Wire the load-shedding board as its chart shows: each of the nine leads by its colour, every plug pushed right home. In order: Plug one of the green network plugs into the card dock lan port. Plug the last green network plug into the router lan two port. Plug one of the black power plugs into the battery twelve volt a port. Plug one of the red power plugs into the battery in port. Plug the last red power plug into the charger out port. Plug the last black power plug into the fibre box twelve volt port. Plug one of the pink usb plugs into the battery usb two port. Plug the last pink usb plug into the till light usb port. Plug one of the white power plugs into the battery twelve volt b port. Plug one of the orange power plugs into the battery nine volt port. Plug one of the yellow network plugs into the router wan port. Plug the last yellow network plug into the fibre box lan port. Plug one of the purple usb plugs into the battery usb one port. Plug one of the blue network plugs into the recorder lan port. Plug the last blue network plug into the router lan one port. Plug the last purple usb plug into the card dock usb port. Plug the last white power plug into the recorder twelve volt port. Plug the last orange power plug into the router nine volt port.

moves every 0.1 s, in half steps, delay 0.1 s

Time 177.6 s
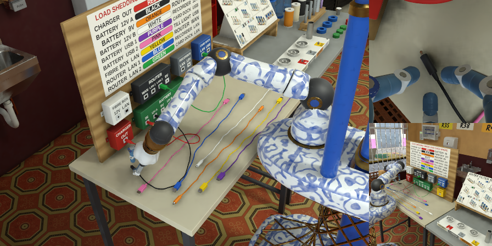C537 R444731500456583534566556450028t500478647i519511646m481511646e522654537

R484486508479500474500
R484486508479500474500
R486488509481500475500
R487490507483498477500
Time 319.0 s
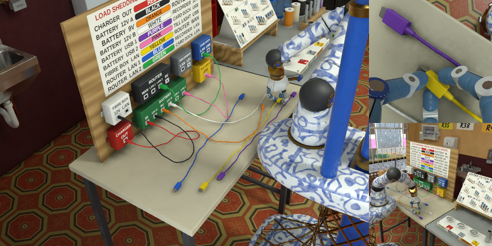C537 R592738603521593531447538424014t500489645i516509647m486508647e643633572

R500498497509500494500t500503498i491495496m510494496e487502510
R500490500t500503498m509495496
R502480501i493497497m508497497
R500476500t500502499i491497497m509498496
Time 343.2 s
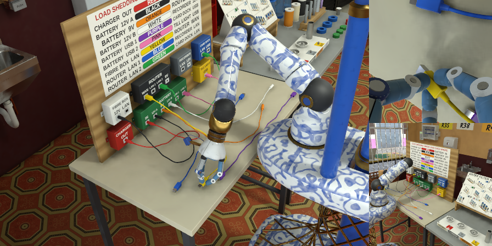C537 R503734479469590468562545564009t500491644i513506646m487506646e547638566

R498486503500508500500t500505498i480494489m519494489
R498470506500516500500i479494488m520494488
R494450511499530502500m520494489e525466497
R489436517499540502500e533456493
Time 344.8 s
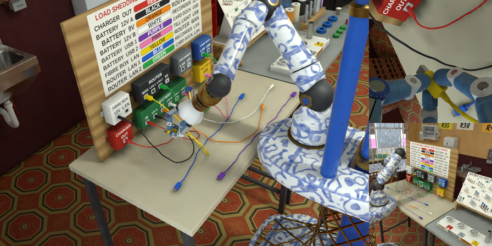C537 R477698508436574522569568475008t500491643i513506646m487506646e560614552

R418492558502530507500e453530489
R420498552502522504500e454534495
R430502545503516502500e460532497
R441504538503510502500t500501500e467530497
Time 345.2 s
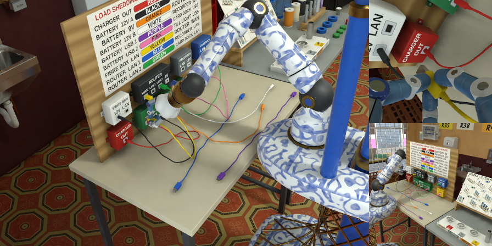C537 R459695521440570538557571460008t500491643i512506646m487507646e550620550

R454504530502506501500
R465504523502504501500
R476502515i477496487
R486502509
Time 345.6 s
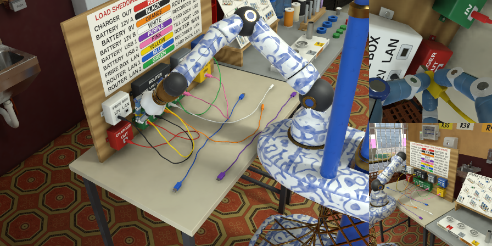C537 R448695528442569542554572457009t500491644i512506646m487507646e545626549

R494500505t500501500m522496488
hold
R500500500
hold
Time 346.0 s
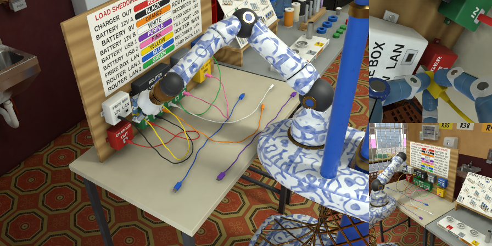C537 R446696529441569543554573457009t500491644i512506646m487507646e544626550

R500500500
R494500505500502503500
R488500509504502505500
R486500509506502505500
R484498511505502504500
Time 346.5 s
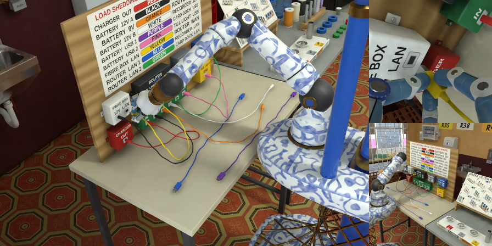C537 R445696530440567544552574458009t500491644i512506646m487507646e543627549

R487498510t501500500
R491500508
R492500507
R494500505
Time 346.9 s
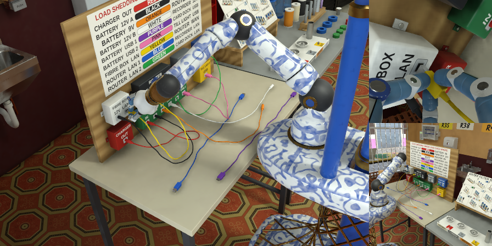C537 R442695532440565546551576459009t500491644i512506646m487507646e542628549

R495500504
hold
hold
R500498500506500509500
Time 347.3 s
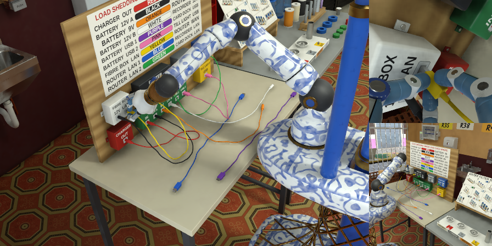C537 R441696533440565546551576459009t500491644i512506646m487507646e541629549

R500498500512500517500
R500500503516500522500
R499502504516500522500
R496502505516500522500t500507496i482490489m517490490e488510496
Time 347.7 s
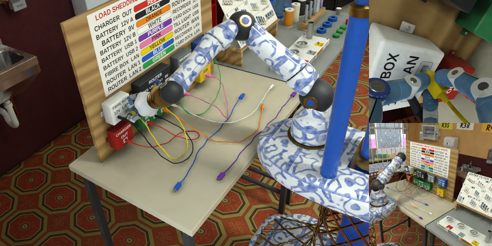C537 R441695533433555550542583465009t500491644i512507646m487508646e541628547

R495502506516500522500
R494502505t500507496m518490489
R495500504504500505500
R495500506
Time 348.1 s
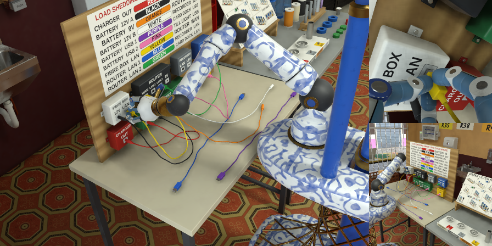C537 R440695533427541554531591473005t500495642i512504645m487505646e539629546

hold
R500500500500500500500
hold
hold
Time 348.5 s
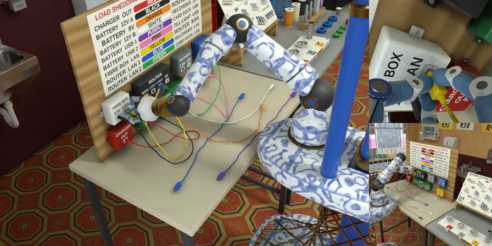C537 R440695533426540554530592473005t500495642i512503645m487505646e539630546

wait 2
R496500505
R494500508
R493500510500502500500
R490500510m518492490
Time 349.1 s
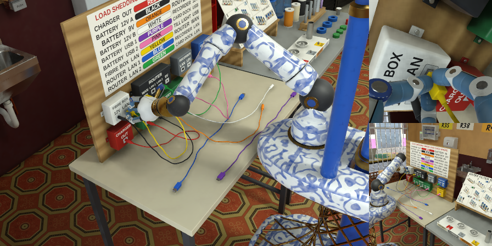C537 R440695533426540554530591473005t500495642i512503645m487505646e539630546

hold
hold
hold
R491502511t500506496i478491487m522490487
R489504511t500514490i469486476m531485476
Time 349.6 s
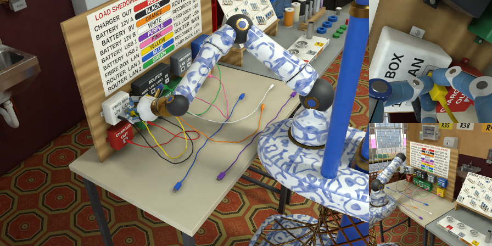C537 R440695534427540555530591473005t500495642i512503645m487505645e539630546

R487504513t500517489i466484473m534483473
R487504513
R485502513t500515490i466484473
R485504513
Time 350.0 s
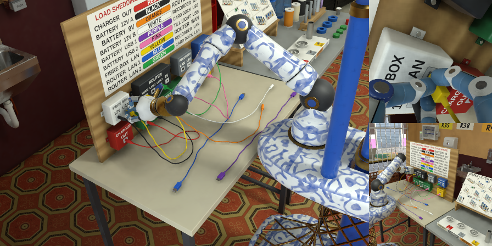C537 R439695534427540555530591473002t500498640i512502645m488504645e539630546

R489504511
hold
hold
Rt500511493i469486477m531485477
R493502510t500499500i483494490m517493490
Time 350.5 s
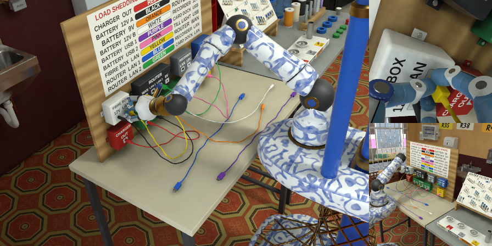C537 R438695535427540555530591473002t500498640i512502645m488504645e538630546

R494500508t500485505i501504499m500503499
R495500506t500480507i507508502m493507502
R498498506t500479507i508509502m493508502
R500496503t500485505i507509502m493508502
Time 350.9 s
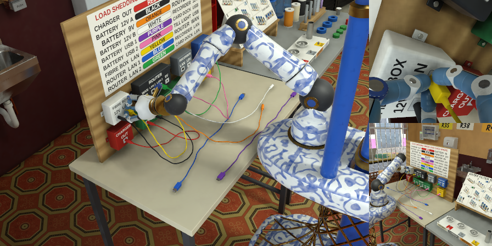C537 R438695535427540555530591473011t500490642i514504645m486506645e539630546

R502492501t500484505i503504501m494506501
R506488499t500484505i500501500m494504501
R512484494t500485505
R521482489500500497500t500487505m498500501
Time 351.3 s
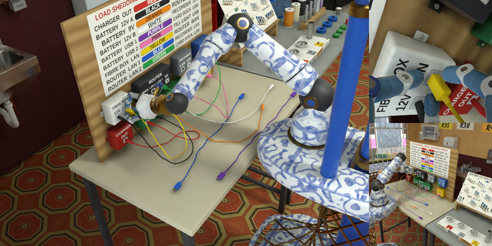C537 R440693534427540555530592473028t500481645i520512647m480514647e540629546

R537484478498500496500m502497500
R554486466496498495500t500503500
R568494454496494489500t500508498m503497499
R580504448492490484500
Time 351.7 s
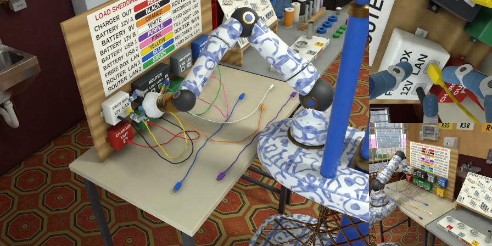C537 R447690530427542553532591472036t500469649i519512647m479512647e544623545

R585512444489482479500t500505498e548464506
R587518446488476473500e553466516
R582524449487470470500e557470521
R576528453487464467500e557476528
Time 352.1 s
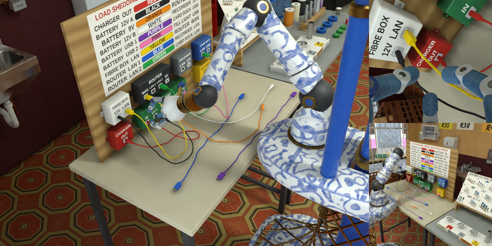C537 R465693518428556541548583472029t500477647i519511647m480511646e554615545

R572532459489460469500e553486536
R569534462490456470500e547496541
R567534465493452470500e539504545
R566534470496452472500e531514549
